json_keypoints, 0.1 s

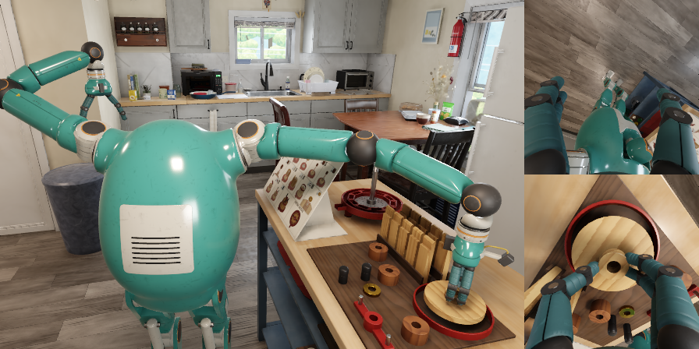R -311 -714 70, 0 0 -100, -84 55 0, 33, tips 0 -25 145, 12 25 146, -12 25 147. L 323 323 338, 0 0 -100, 64 -77 0, 126, tips 0 75 145, 12 -74 147, -12 -74 147. Base. Camera -942 -246 605, 93 -2 -36, -2 -100 1
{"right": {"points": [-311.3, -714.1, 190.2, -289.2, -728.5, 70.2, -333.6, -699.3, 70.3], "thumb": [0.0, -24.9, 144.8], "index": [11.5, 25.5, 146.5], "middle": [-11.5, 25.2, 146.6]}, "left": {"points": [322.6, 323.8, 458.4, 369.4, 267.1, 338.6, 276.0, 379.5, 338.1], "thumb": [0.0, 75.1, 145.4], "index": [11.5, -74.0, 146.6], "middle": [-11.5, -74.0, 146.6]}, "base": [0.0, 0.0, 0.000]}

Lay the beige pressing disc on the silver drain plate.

{"right": {"points": [-306.9, -717.2, 235.0, -290.9, -727.5, 115.0, -323.0, -706.6, 115.1], "thumb": [0.0, 3.9, 131.3], "index": [11.5, 1.4, 137.6], "middle": [-11.5, 0.4, 137.8]}, "left": {"points": [322.8, 324.1, 458.2, 369.6, 267.4, 338.5, 276.2, 379.7, 338.0]}}
